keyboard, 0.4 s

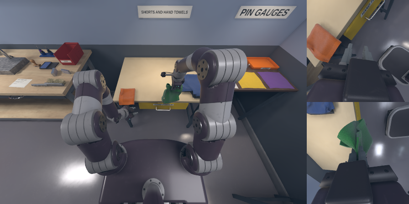R 143 549 490, -2 98 22, 0 22 -98, 9. L -149 715 392, 37 75 55, 47 36 -80, 34. Base. Head 0 56. Camera 1593, 0 83 56, 100 0 0

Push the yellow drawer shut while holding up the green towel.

R> a19 r1 w6 i1 e15 j3 x4 L> a14 r19 s7 k5 q4 l6
